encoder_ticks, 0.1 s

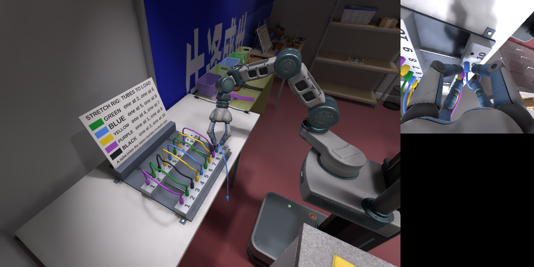R joints 39 -45 40 85 -51 51 -107, 565 121 905, -17 47 -87, -87 33 35, 34, tips 0 -26 157, 26 0 158, 0 27 157, -26 0 157. Torso joints 559. Base. Camera 326 731 1515, 37 -66 -66, -87 -49 1
2495,1532,2500,3015,1470,2630,827,34,0,-26,157,26,0,158,0,27,157,-26,0,157,559,0,0,2048

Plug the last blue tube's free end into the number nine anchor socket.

2507,1549,2482,3016,1446,2650,835,34,0,-26,158,27,0,158,0,27,158,-26,0,157,559,0,0,2048
